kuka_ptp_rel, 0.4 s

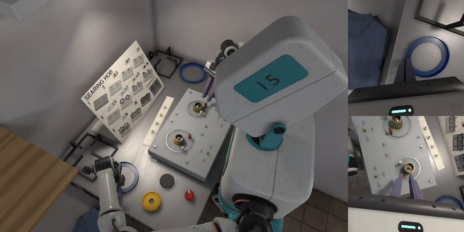R joints 103 110 -99 134 -79 78 -35, 295 -353 123, 19 31 -93, 86 -52 0, 22. L joints 96 31 -114 84 -82 70 -112, 520 178 16, 0 0 -100, 29 -96 0, 2. Torso joints 383. Base. Camera 184 416 1032, 20 -55 -81, -94 -33 -1

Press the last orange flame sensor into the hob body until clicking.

R: PTP_REL {A1 -2.52, A2 -11.55, A3 2.64, A4 2.95, A5 -7.11, A6 8.00, A7 24.09}
L: GRIP(0.0)
